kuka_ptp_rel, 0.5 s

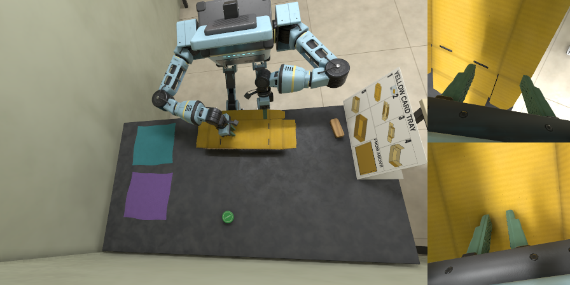R joints 105 33 -80 106 -97 76 -19, 490 -61 817, 1 33 -95, 100 -2 1, 24. L joints 124 36 -95 137 -112 90 12, 404 117 863, 34 0 -94, -94 0 -34, 70. Torso joints 342. Base. Camera 1021 102 2036, -36 -20 -91, -2 98 -21

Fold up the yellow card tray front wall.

R: PTP_REL {A1 0.19, A2 0.03, A3 0.18, A4 0.07, A5 0.21, A6 0.14, A7 0.09}
R: GRIP(79.2)
L: PTP_REL {A1 0.37, A2 -3.08, A3 -0.36, A4 -0.46, A5 2.87, A6 -0.22, A7 2.62}
SET_torso({t1 -1.7})
